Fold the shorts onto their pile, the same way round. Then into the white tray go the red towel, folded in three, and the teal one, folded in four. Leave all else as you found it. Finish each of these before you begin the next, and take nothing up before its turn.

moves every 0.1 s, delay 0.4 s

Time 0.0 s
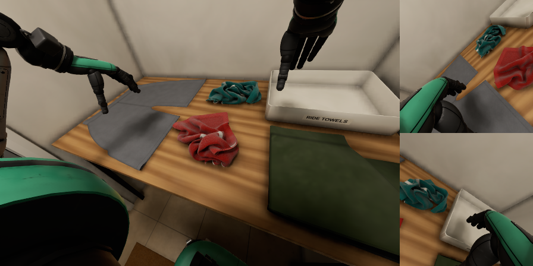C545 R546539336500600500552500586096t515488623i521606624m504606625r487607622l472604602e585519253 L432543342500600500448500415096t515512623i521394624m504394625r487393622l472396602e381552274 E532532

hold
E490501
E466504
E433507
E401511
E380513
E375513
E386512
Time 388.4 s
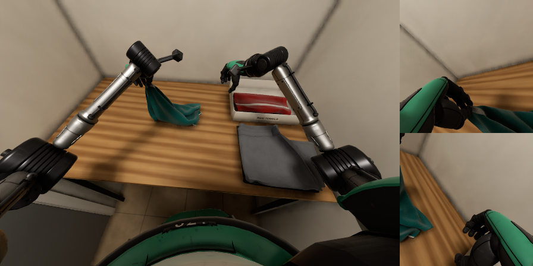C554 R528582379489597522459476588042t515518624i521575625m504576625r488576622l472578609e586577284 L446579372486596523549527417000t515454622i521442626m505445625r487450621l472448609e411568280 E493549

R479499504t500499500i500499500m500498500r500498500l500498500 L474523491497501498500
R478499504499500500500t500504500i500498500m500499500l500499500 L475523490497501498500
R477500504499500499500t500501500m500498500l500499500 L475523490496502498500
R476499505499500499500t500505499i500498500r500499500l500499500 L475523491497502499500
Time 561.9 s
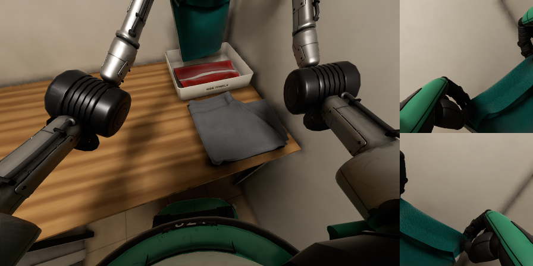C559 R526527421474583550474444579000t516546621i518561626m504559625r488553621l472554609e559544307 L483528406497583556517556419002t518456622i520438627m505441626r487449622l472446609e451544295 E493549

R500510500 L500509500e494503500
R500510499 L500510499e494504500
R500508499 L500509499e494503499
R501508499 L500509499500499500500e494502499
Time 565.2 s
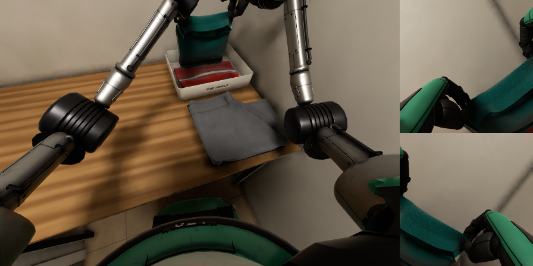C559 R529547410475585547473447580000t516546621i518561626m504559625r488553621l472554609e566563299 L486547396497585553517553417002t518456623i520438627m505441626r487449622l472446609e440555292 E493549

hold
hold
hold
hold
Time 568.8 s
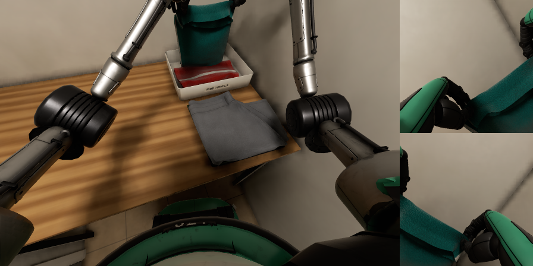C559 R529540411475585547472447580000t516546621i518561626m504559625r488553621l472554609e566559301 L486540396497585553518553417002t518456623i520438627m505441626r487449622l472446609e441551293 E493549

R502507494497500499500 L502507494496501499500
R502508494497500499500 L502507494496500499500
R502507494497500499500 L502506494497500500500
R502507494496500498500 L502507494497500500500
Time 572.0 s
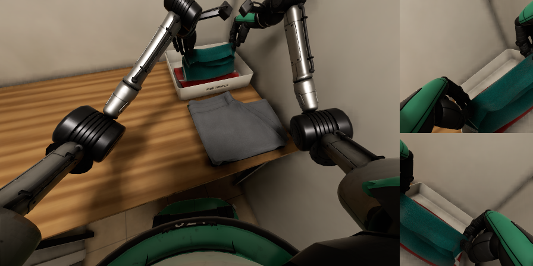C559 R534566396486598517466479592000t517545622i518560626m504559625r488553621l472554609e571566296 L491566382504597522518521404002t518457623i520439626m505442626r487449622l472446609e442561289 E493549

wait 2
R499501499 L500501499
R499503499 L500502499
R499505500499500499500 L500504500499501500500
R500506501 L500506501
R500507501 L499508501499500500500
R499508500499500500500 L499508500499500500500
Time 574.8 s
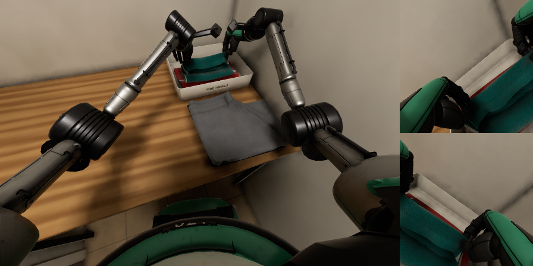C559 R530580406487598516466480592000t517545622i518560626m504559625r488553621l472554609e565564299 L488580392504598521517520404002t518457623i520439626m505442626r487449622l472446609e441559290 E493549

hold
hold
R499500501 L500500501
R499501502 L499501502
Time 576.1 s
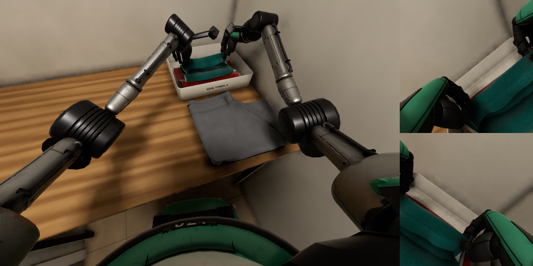C559 R529583409486597518466478591000t517545622i518560626m504559625r488553621l472554609e563562300 L486583395503597522517521404002t518457623i520439626m505442626r487449622l472446609e443558290 E493549

R499505503 L498505503
R499505503 L499506502501500500500
R499504502501501500500 L500505502
R499504501 L499503501
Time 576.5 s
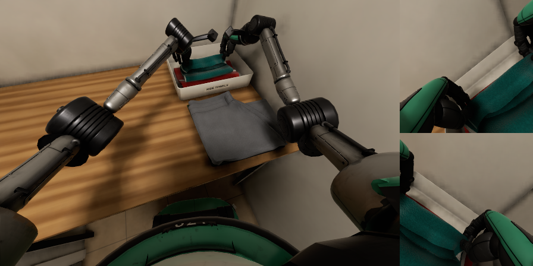C559 R528585411485597519466477591000t517545622i518560626m504559625r488553621l472554609e562562300 L486585397503597523517522404002t518457623i520439626m505442626r487449622l472446609e442557291 E493549

R500503501501500500500 L500502501
hold
R500500500
hold
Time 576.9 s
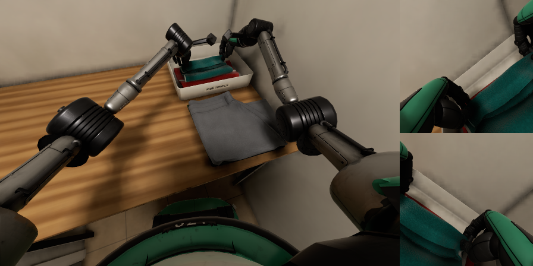C559 R528587412485597520466476591000t517546622i518560626m504559625r488553621l472554609e561562301 L485588398503597524517523404002t518457623i520439627m505442626r487449622l472446609e442557291 E493549

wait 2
R500500500t503528484i502477490m501489495 Lt502468482i499526489m500511495
Rt501514494i502486495m500494498r500503500l500504500 L500500499501500501500t500483492i500517494m500507497r500497500l500497500
Rt499496501i503495499m500499500r500506500l500506500 Lt497502500i500506498m499501499r500493500l500493500
Rt499489503i503499500m500501501r500507500l500507500 Lt496508501i499503498m499500499r500493500
Rt497485502i502502499m501503500r500507500l500507500 L499499500t496512501i499499499m500497499r500492500l500493500
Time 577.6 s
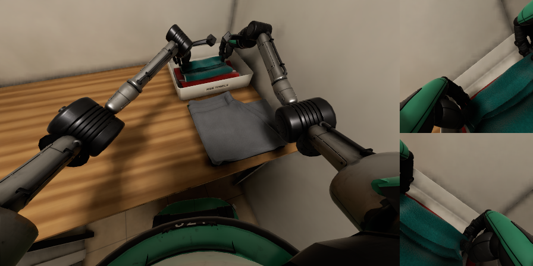C559 R528588413485597520466475591000t517546622i518560626m504559625r488553621l472554609e561562300 L485588399503597524517524404002t518457623i521439627m505442626r487449622l472446609e443557291 E493549

R500499500499500501500t497489502i501501499m501502500r500503500l500503500 Lt496507501i499500499m500499499r500497500l501497500
Rt498490501i500505500m500505500r500505500l500505500 Lt497509500i499495499m500494499r500494500l501494500
R500499499500500500500t500496500 Lt499504500i500496500m500496500
Rt500499499 Lt500501500
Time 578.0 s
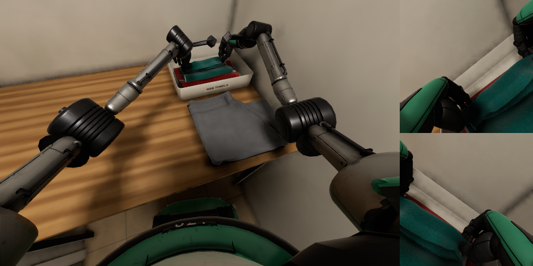C559 R528588413485597520466476591007t517538624i521560626m504560626r488559621l472561609e561562300 L485588398502597525517525405009t517464624i521440625m504440626r487442622l472440609e442557291 E493549

Rt501501500 Lt501499500
hold
Rt500498501i500502500m500502500r500503500l500503500 Lt501502500i500498500m500498500r500497500l500497500
Rt500497500 L500499499
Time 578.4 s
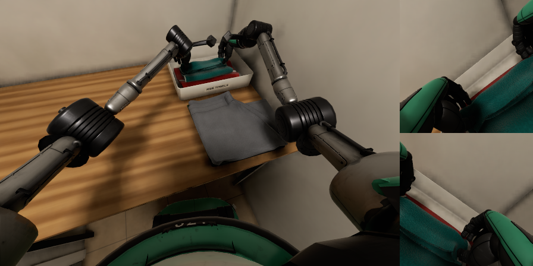C559 R528588413484597520466476591022t515528625i521564626m504565626r488565621l472567609e560562301 L485588399502597525517525405022t514472624i521436625m504435625r487435621l473433609e442557291 E493549

R500499500i500502500 Lt500502500i500498500
L500499500
Rt500498500i500502500m500501500r500501500l500501500 Lt500503500i500497500m500498500r500498500l500498500
R500499500t500497500i500503500m500503500r500503500l500503500 Lm500497500
L500499500r500498500l500498500
hold
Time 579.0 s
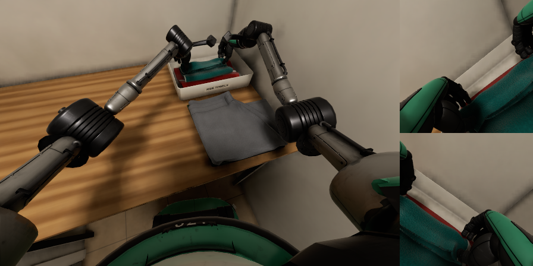C559 R528588413484597520466476591025t515527624i521567626m504567626r488568621l472570609e561562301 L485588398502597525517524405026t515473624i521433625m504433625r487432622l473430609e442557291 E493549

Rt500498500i500501500m500502500r500501500l500501500 Lt500503500i500498500m500498500r500497500l500497500
R500499500t500497500i500503500m500503500r500502500l500502500 L500499500i500497500m500497500
Ri500502500m500501500 L500498500m500498500
R500498500t500495500i500504500m500504500r500504500l500504500 Lt500504500i500496500m500496500r500497500l500496500
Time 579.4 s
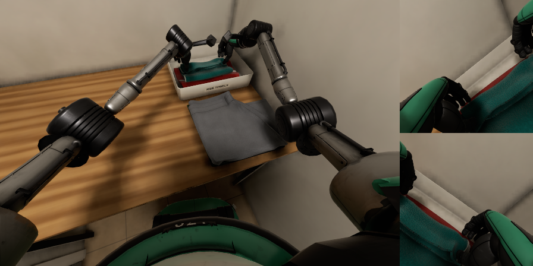C559 R528588413484597520466476591030t515525624i521570626m504570626r488571621l472573609e560562301 L485588399502597525517525405031t515476624i521430625m504430625r487430622l473428609e442557291 E493549

R500498500t500497500i500501500m500502500r500502500l500502500 L500498500t500503500i500498500m500498500l500497500
Rt500494500i500505500m500505500r500505500l500505500 Lt500505500i500496500m500495500r500495500l500495500
R499499501t500498500i500502500m500501500r500501500l500502500 L500498500t500503500i500498500m500498500r500498500l500498500
R499498501t500494500i500506499m500505499r500505500l501506500 Lt500505500i500495500m500495500r500495500l500495500
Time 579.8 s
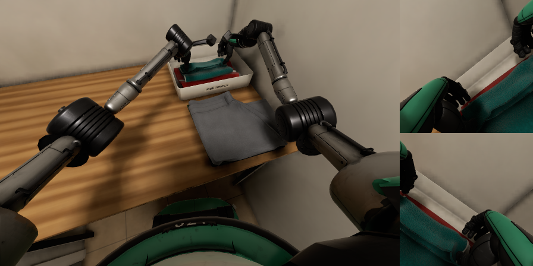C559 R528588413484597520466476591035t515522624i521572626m504572626r487573621l472574609e560562301 L485588399502597525517525405036t515478624i521427625m504427625r487427622l473425609e442557291 E493549

Rr500504500 L500498501
Ri500503500l500503500
L500499500
hold
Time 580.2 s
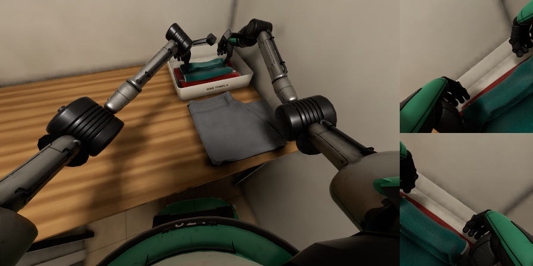C559 R528587413484597520466476591043t514518624i521576626m504576626r487577621l472579609e560561301 L485587399502597525517525405045t515483624i521423625m504423625r487423622l473421609e442557291 E493549

Rt501497500i500502500m500502500r500503500l500502500 Lt500502500i500498500m500498500r500498500l500498500
R500499500i500503500m500503500l500503500 Lt500503500i500497500m500497500r500497500
Ri500502500l500502500 L500499500i500498500m500499500r500498500
R500498500t500496500i500504500m500504500r500504500l501502500 Lt500504500i500496500m500496500r500496500l500497500
R500498500t500497500i500502500m500502500r500502500l500502500 L500498500t500503500i500498500m500498500r500498500l500498500
R500498500t500495500i500505500m500505500r500505500l500504500 Lt500505500i500495500m500495500r500495500l500496500
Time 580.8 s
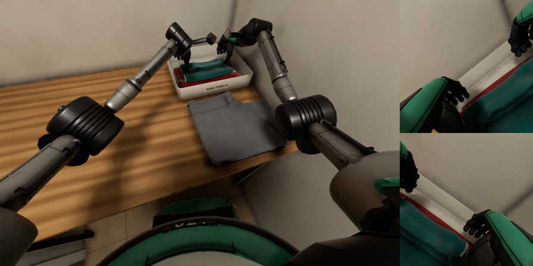C559 R528587413484597520466476591052t515513624i521581625m504580625r487581621l472583609e560561301 L485587399502597525517525405052t515486624i521420625m504419625r487419622l473416609e443556291 E493549

Rt500498500i500502500m500502500r500502500l500502500 L500498500t500502500i500498500m500498500r500498500l500498500
R499498500t500494500i500505500m500505500r500505500l501503499 L500498500t500506500i500495500m500495500r500495500l500497499
Rl500503499 L500498500i500496500l500497499
hold
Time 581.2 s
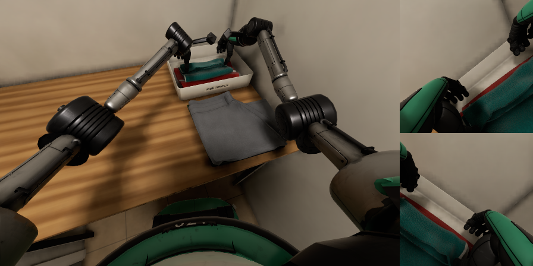C559 R528587414484597520466476591060t515509624i521585625m504584625r487585621l473587609e560561301 L485587399502597525517525405060t515491624i521416625m504415625r487415622l472413609e443556291 E493549

R500499500
hold
hold
hold
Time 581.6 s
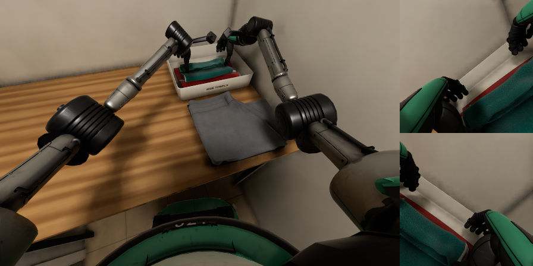C559 R528586414484597520466476591071t515504624i521590625m503589625r487590621l473591608e560560302 L485586399502597525517525405071t514496624i521411625m504411625r487410622l473411609e443556291 E493549

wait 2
R500500499 L500500500
L500501500
R501501498501500500500 L501503500501500500500
R501501498502500500500 L501504500
R500501499 L501502501501499500500
R499499501502501501500 L500500502502499500500
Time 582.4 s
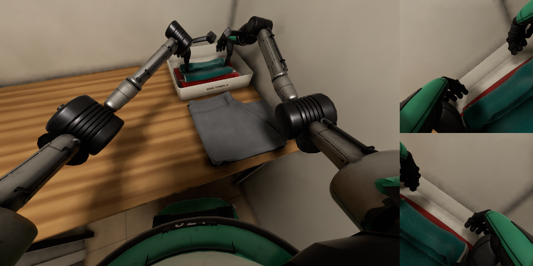C559 R527586414484597520466476591072t515503624i521590625m503590625r487591621l472593608e560560302 L485586399502597525517525405073t514497624i521410625m504410625r487409622l472407608e443556291 E493549

R499499502502501501500 L499499503502500500500
R499500503502500501500 L498500503502500500500
R499500504502500501500 L498499504503500501500
R498499505503500501500 L498500505503500501500e498495502
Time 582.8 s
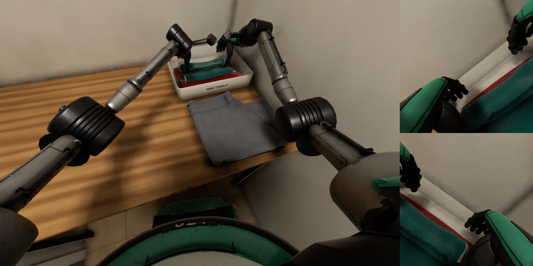C559 R528586413484596522466474591072t515503624i521590625m503590625r487591621l472593608e560562301 L485587400502596526518526405073t514497624i521410625m504410625r487409622l472407608e443556291 E493549

R498498505503500501500 L497499506503500500500e497493503
R498499505502500501500 L497498506503500500500e498494502
R498499505502500501500 L498499505503500500500e500497502
R498498504503500501500 L498499505502499501500e501498500
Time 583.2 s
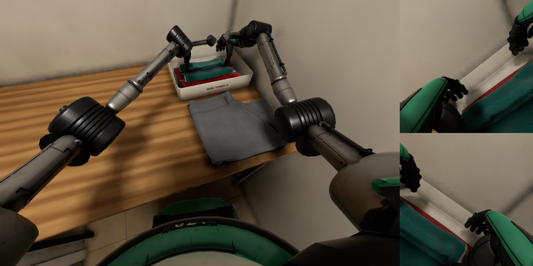C559 R527587415483595524467471590073t515503624i521590625m503590625r487591621l472593608e560562301 L485587401502595530518529406073t514497624i521410625m504410625r487409622l472407608e443556291 E493549

R499499504503501501500 L498498504502499501500
R499499504503501501500 L499498504503500500500
R498498504503500501500 L498498504503500500500
R498499504502500501500 L497499504503500501500
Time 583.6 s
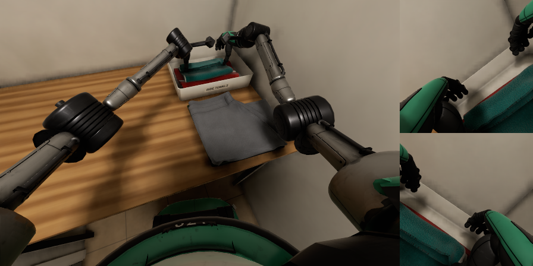C559 R526586417482594528468467589073t515503624i521590625m503590625r487591621l472593608e559561301 L484587404501594534518533407073t514497624i521410625m504410625r487409622l472407608e442554292 E493549

R499498505502500501500 L499498505503500501500
R499498505503500501500 L499498504503500500500
R499498504503500501500 L499498504503500500500
R499499503 L498499503
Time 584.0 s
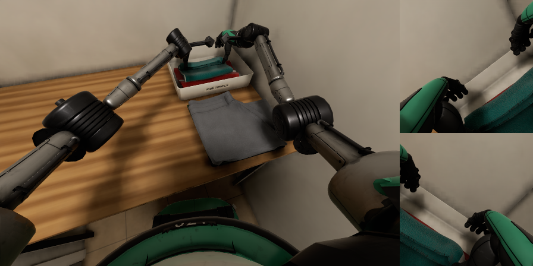C559 R526586419480593532469463588073t515503624i521590625m503590625r487591621l472593608e558561301 L483587406501593537518536409073t514497624i521410625m504410625r487409622l472407608e443554292 E493549

R499499502502501501500 L499498502502500501500e498495502
R499499502 L500498501e497494502
R500499501501500500500
hold
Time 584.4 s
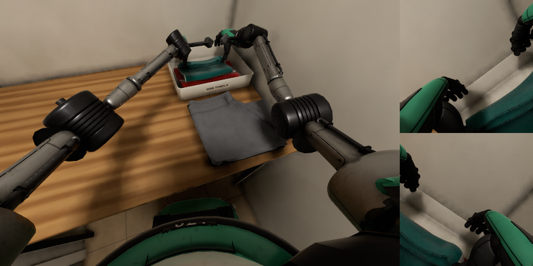C559 R525585421479591535469460586073t515503624i521590625m503590625r487591621l472593608e557560302 L482586408500591541518540410073t514497624i521410625m504410625r487409622l472407608e443554292 E493549

R500500499 L499500500
hold
hold
R500499501 L500499500
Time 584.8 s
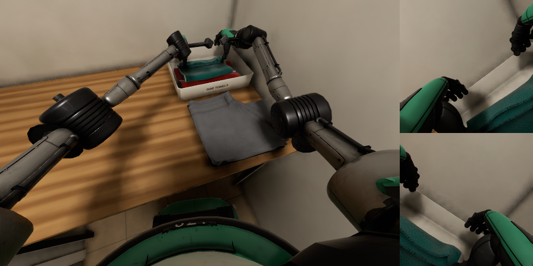C559 R525585423479590537470458585073t515503624i521590625m503590625r487591621l472593608e557560302 L482586409499590543517542411073t514497624i521410625m504410625r487409622l472407608e443552293 E493549

Rt500501500 L500499501501499500500t501499500
R499499502501500501500 L499499502502499500500
R499500503502500501500t500502500r500498500l500498501 L499500503502500500500r501501500l500501500
R498499504502500501500t500501500i500499500m501499500r500499500l500499500 L499500503502500500500t500499500i500501500m500501500
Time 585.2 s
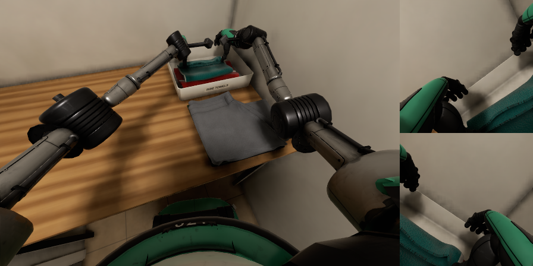C559 R525585422479590537470458585073t515503624i521590625m503590625r487591621l472593608e557560302 L482586409499590543517542411073t514497624i521410625m504410625r487409622l472407608e443552293 E493549

R498499504502500501500t500502500i500498500m501498500r500498500l500498501 L499498503503500500500t500498500i500502500m500502500r500502500l500501501
R499499504503500501500t500505500r500495500l500495501 L499498504503500501500t500495500i500503500r500505500l500504501
R499499504503501501500t500503500i500498500m500498500r500498500l500498501 L498499504503500501500t500498500i500502500m500502500r500502500l500503501
R499499504503501501500t500504500i500497500r500495500l500496500 L499498504503500500500t500495500i500503500r500505500l500504500
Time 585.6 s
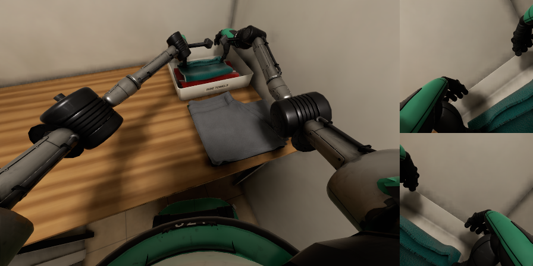C559 R525585423478590539470456585072t515504624i521590625m503590625r487591621l472592608e556559302 L481586410499590544518544412072t515497624i521410625m504410625r487409622l472408608e443552293 E493549

R499498504503500501500t500510500i500494500m500496500r500496500l500496500 L498498504504500500500t500488500i500507500m500504500r500505500l500502499e498497501
R498498504504500501500t500502500i500497500r500499500l500499500 L498498504504500501500t500499500i500501500m500501500r500502500l500499499e498496502
R498498504504500501500t500508500i500495500m500497500r500497500l500497500 L497498504504499501500t500491500i500506500m500504500r500504500l499501498e499497501
R499499504503500502500t500499500i500498500r500499500l500499500 L499498503504499500500t500501500i500502500m500502500r500501500l499495498e500498501
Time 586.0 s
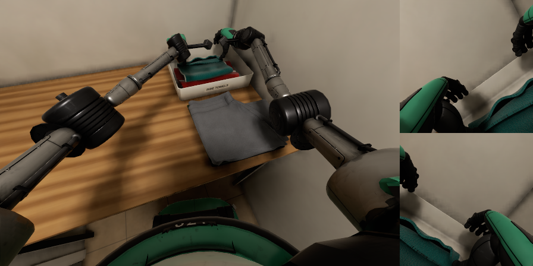C559 R524585425477588542471453583066t515507624i521588625m504588625r487587621l472588609e555558303 L481585412498588548518548414066t515493624i521412625m504412625r488413622l473414610e444552293 E493549

R499498503503500502500t500502500r500496500l500497500 L499498503503500500500t500498500m500501500r500504500l499499498e500497500
R499499502503501501500t500509499i500495500m500496500r500495500l500496500 L499498502502500501500t500502500i500501500m500504500r500501500l500500499
R499499501t500499500i500499500m500500501r500499500l500500499 L500498501502500501500
R500499501501500500500m500497500
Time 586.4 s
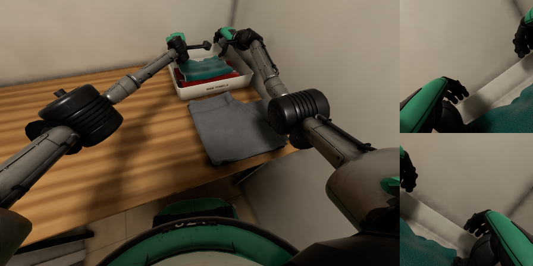C559 R523584427476585546472448581056t515513624i521583625m504584625r487583621l472585610e554558303 L480584414497585553518552417056t515487625i521417625m504415625r488417622l473418611e444550294 E493549

Ri500501500l500502500 L499500500
hold
hold
R500498499m500501500r500501500 L500497499t500501500m500499500r500499500l500499500
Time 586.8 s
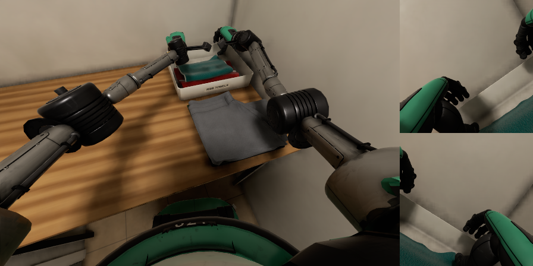C559 R523584429475583550474445579047t515519624i521579625m504582625r487579621l472581609e554557303 L480584415497583556518556419052t515486625i521419625m504419625r488420622l473417609e444550294 E493549

R500496499t500498500i500501500r500502500l500501500 L500495499t500502500i500499500r500498500l500498500
R501493499 L501492499
R501490499t500498500i500503500m500502500r500502500l500503500 L501489498t500502500i500497500m500498500r500498500l500498500
R501488498t500498500l500502500 L501487497t500502500i500498500
